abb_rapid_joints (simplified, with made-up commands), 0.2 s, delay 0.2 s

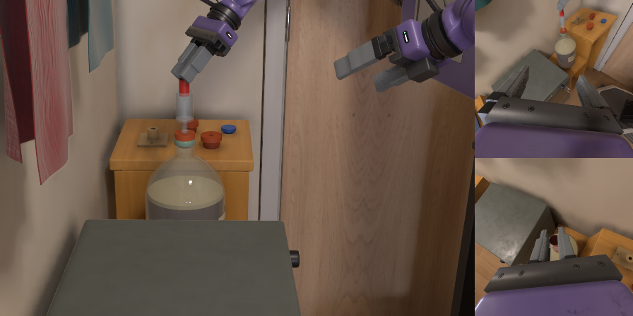R joints 146 -4 14 103 114 -4 58, 629 -84 237, 65 28 -71, 40 -92 0, 20. L joints 124 114 71 137 96 66 -70, 412 281 317, 55 -63 -55, -84 -42 -35, 94. Torso joints 771. Camera 860 1244 583, -23 -90 -36, -97 24 2
T_ROB_R: MoveAbsJ [145.7,-3.6,14.1,102.9,113.6,-4.2,58.1], v10, fine, tool0;
T_ROB_R: g_MoveTo 20.0;
T_ROB_L: MoveAbsJ [124.1,114.0,71.1,137.3,95.8,66.1,-70.0], v10, fine, tool0;
T_ROB_L: g_MoveTo 94.0;
Set_torso [770.6];

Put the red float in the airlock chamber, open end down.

T_ROB_R: MoveAbsJ [144.7,-8.9,10.6,102.9,119.3,-9.7,59.2], v150, fine, tool0;
T_ROB_R: g_MoveTo 16.5;
T_ROB_L: MoveAbsJ [124.1,114.1,71.0,137.2,95.9,66.1,-70.2], v10, fine, tool0;
